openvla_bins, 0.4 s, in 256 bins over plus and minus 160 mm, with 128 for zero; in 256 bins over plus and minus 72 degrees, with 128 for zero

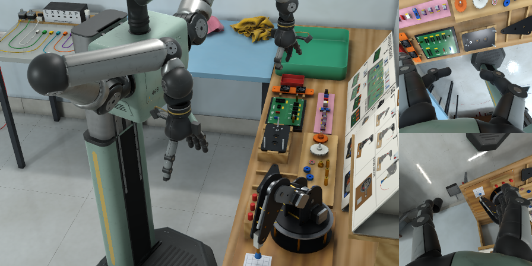R -44 70 1568, 4 82 57, 54 -50 68, 126, tips 0 -75 145, 23 74 147, 0 74 147, -23 74 147. L 306 -247 2148, 3 83 56, -48 50 -72, 50, tips 0 35 130, 23 -100 131, 0 -33 132, -23 -98 133. Camera 1353, -4 -82 -57

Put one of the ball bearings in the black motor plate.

128 128 128 128 128 128 255 128 128 128 128 128 128 128 128 128 128 128 128 131 134 139 120 109 117 101 128 128 128 128 128 128 128 128 128 128 128 128
